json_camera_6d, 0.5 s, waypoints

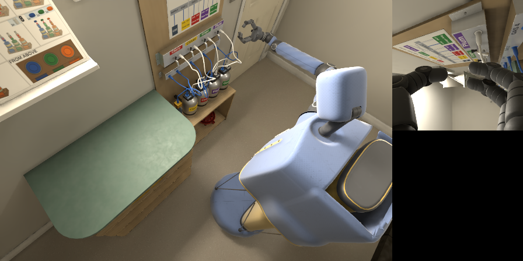R 334 -748 1443, -93 -6 -37, -29 74 61, 32, tips 0 -28 159, 15 27 160, -15 26 160. Base. Camera 1950, 5 -48 -88
{"arm": {"position": [0.334, -0.748, 1.443], "rotation": [-0.231, -0.672, 0.703, -0.292, 0.737, 0.609], "gripper": 0.032, "thumb": [0.000, -0.028, 0.159], "index": [0.015, 0.027, 0.160], "middle": [-0.015, 0.026, 0.160]}, "base": [0.000, 0.000, 0.000]}

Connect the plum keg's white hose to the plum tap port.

{"arm": {"position": [0.444, -0.706, 1.368], "rotation": [-0.238, -0.671, 0.702, -0.290, 0.739, 0.608], "gripper": 0.050, "thumb": [0.000, -0.037, 0.160], "index": [0.015, 0.036, 0.161], "middle": [-0.015, 0.035, 0.161]}, "base": [0.000, 0.000, 0.001]}
